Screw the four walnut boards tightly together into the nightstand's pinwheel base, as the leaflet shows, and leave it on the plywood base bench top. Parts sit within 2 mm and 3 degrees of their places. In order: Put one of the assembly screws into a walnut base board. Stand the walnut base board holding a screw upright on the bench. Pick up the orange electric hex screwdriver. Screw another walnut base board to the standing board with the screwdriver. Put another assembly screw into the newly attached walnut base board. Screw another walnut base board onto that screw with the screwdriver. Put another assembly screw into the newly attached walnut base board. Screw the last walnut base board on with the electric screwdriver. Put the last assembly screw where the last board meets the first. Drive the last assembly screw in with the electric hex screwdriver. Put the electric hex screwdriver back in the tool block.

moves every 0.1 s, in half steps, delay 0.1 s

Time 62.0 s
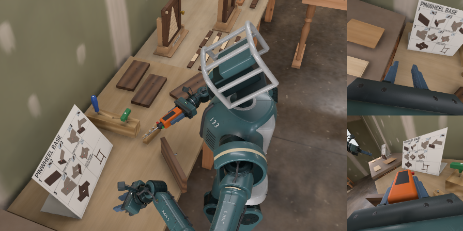C545 R497806545423513438438508578042e612788564 L448790427432571520528500596036e526744354

R581510470494484527500
R562508476494486521500
R535504485495490512500
hold
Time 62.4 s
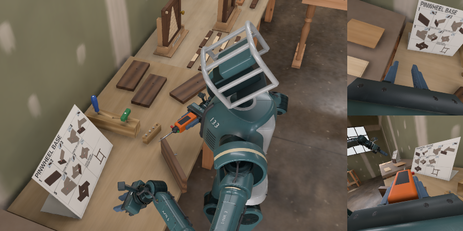C545 R510808541427500432432500573042e617786552 L448790427432571520528500596036e526744354

hold
hold
R501500497
R501500497501500502500
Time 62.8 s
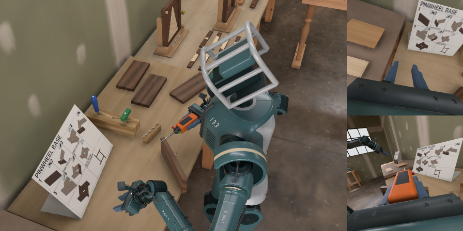C545 R510808541428499431431500572042e617787552 L448790427432571520528500596036e526744354

L495508506500500500540
R500498500 L488522514499502498540
L477542528499504498540
L468558539499506496540
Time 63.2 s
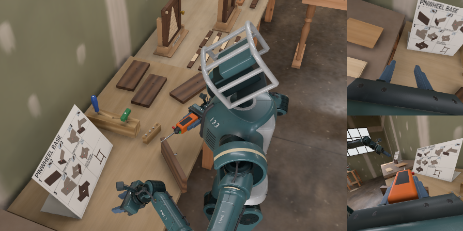C545 R510808540427499431431499573042e617787551 L446793429433572520529500596055e523745355

L462568547499508496540
L459574551499508496540
L458576553499508496533
L457578556499508496500
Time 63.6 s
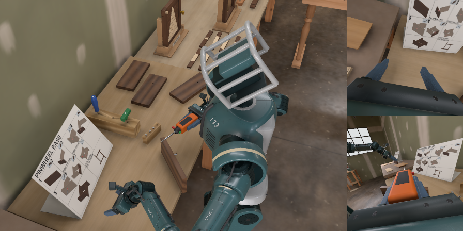C545 R510808540428499431431499572042e617787551 L436810441437574523535500594095e508754365

L458576553499508496500
L459574551499508496500
L464564545499508496500
L472550536
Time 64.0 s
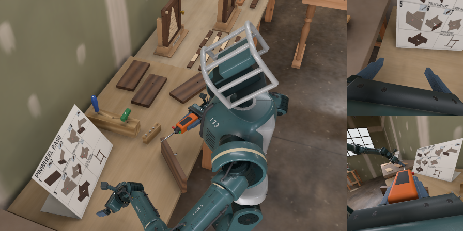C545 R510808540428499431431499572042e617787551 L428824450440576526539500592110e499760373

L482534522499504498500
L492516509500502500500
hold
hold
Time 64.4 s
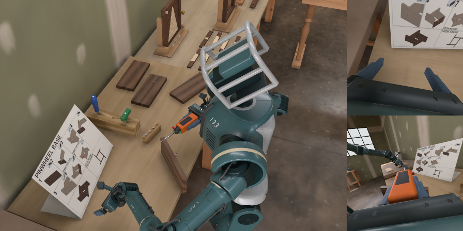C545 R510808540428499431431499572042e617787551 L425830454442577527542500591110e495764380

hold
hold
L500500500 B499498499
B498496499
B497494498
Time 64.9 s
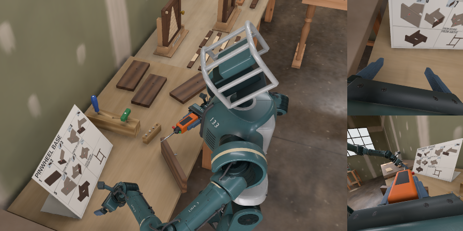C545 R511808541427499431431499573042e617787552 L425830455441577527542500591110e495764381

B497492498
B496490497
B496488497
B495486496
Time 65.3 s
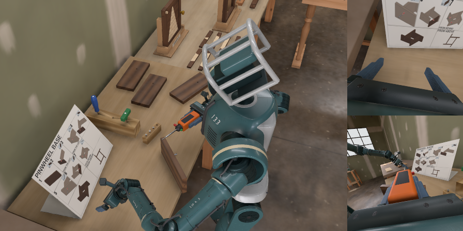C545 R512808545427499432432499573042e619787555 L427830459442577527542500591110e496764384

B494484496
B493482495
B492480494
B491478493
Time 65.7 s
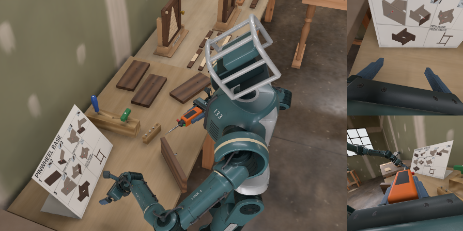C545 R517808554426499433433499574042e624787562 L429830470442577528544500590110e498764394

B491477493
B491475493
B490474493
B489472492
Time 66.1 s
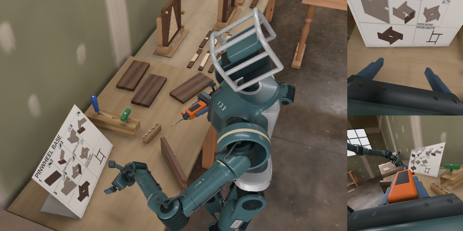C545 R522808565424499434434499576042e629787571 L433830483443577529546500589110e500764406

B488470492
B488469491
B488468491
B487466491
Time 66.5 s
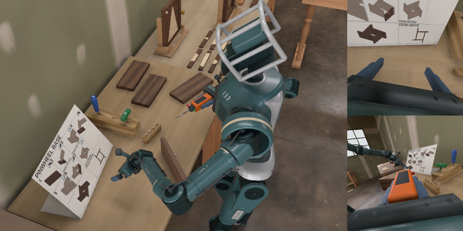C545 R530808579423499436436499577042e637787583 L439830499443577531548500588110e504764420

B486465490
B485464489
B486463489
B486462490
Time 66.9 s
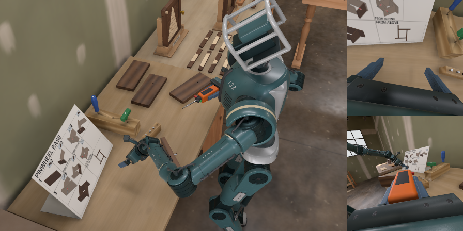C545 R538808593421499439439499579042e644787592 L445830516444577532550500587110e507764433

B485461489
B484460489
B484459489
B484459489
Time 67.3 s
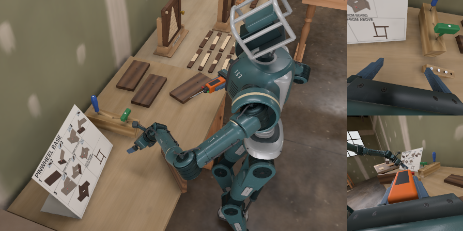C545 R550808613419499441441499581042e657787610 L455830539445577534553500585110e514764456

B484459488
B484459488
L500500500 B484459488
B484459488
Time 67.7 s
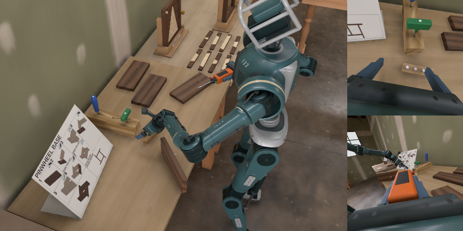C545 R562808631417499444444499583042e669787624 L464830560447577536556500583110e520764475

B483458488
B483458488
B484458489
B484459489
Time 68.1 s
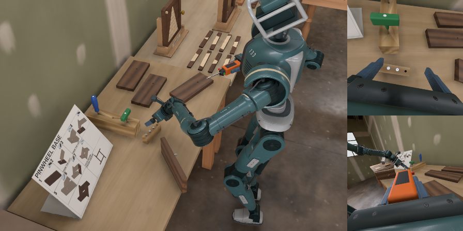C545 R575808648415499447447499585042e682787637 L474830581448577538559500581110e528764494

B484460489
B484460488
B485461488
B485461489
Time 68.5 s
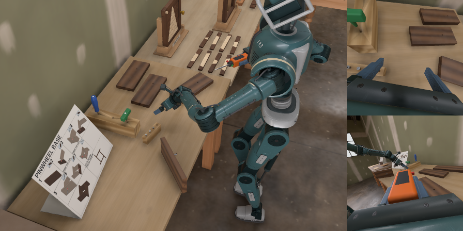C545 R586808663414499450450499586042e691787647 L483830598449577539561500579110e533764508

B485462490
B486463490
B486465490
B487465490
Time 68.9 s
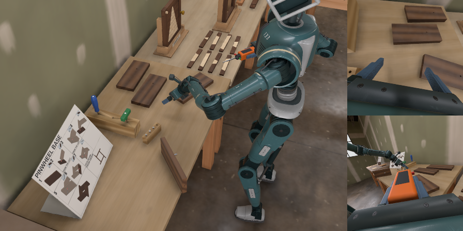C545 R598808678412499452452499588042e703787659 L494830617450577541564500577110e541764525

B487466490
B487468491
B488469491
B489471492
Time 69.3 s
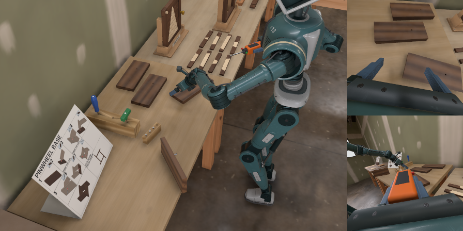C545 R611808692411499455455499589042e716787672 L505830635452577543566500575110e550764543

B489472492
B490474493
B490475493
B491477493
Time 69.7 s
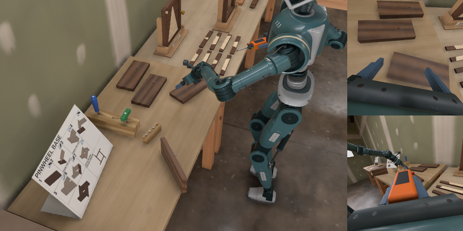C545 R620808702410499457457499590042e725787679 L513830647453577544568500574110e556764554

B492479494
B493481495
B493483495
B494484495
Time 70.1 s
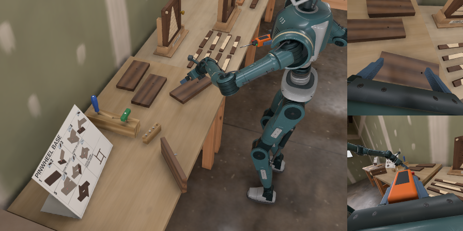C545 R627808710409499459459499591042e732787685 L519830656453577544569500572110e561764563

B495486496
B496488497
B496491498
B497493498
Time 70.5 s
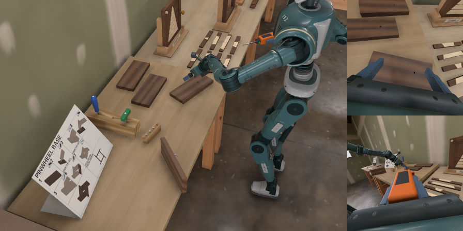C545 R632808714409499460460500591042e736787688 L522830662454577545570500572110e564764568

B498495498
B499497499
hold
hold
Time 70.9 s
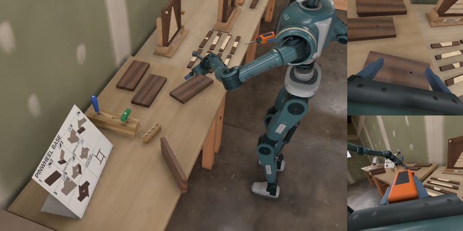C545 R633808715408499460460500592042e737787689 L524830663454577545570500571110e564764569

hold
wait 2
L496508495
L491514490
L489518487
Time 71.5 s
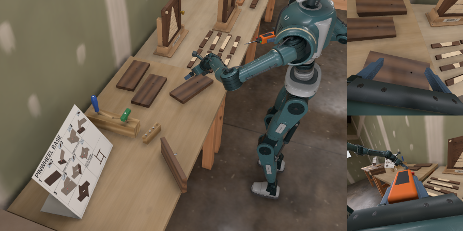C545 R633808715408499460460499592042e737787689 L523831663454577545570500571110e565764569

L489518487
L493512492500502500500
hold
L500498500500500500500
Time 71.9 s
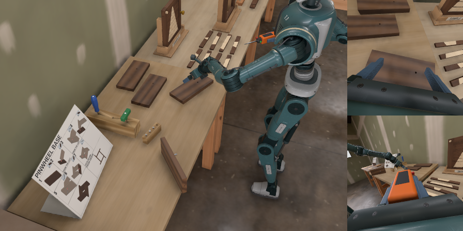C545 R633808715408499460460499592042e737787689 L521834661454577545571500571110e565765569

hold
hold
hold
L492516509
L483534520
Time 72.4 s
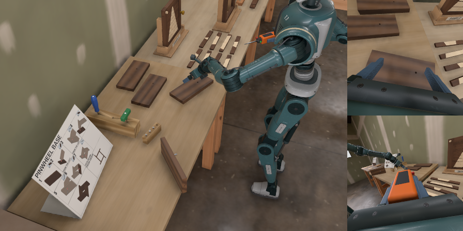C545 R633808715408499460460499592042e737787689 L521834661454577545570500571110e565765569

L477552528500498500500
L477556528
L483554520500498500500
L491546511
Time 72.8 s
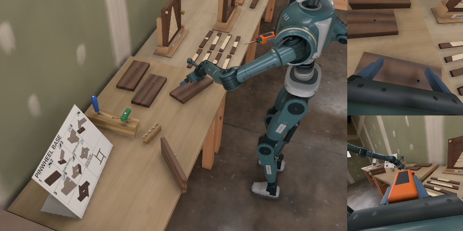C545 R633808715408499460460499592042e737787689 L516845666454577545570500572110e565771579

L497536503
L500524500
L502524499
L502530499
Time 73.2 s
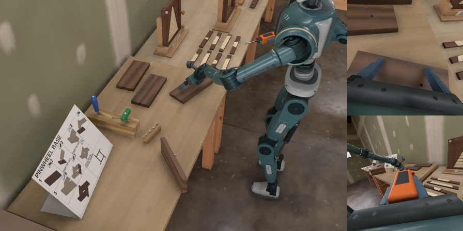C545 R633808715408499460460499592042e737787689 L515849667453576545569501572110e565774581

L502532499
hold
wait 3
L504532492498498494500
L508532485498496494500
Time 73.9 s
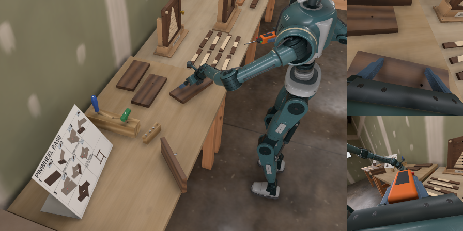C545 R634808715408499460460499592042e737787689 L515849667452575545569501572110e566774580

L518532469498492494500
L527532452498488494500
L540532427496482493500
L546532412495478491500
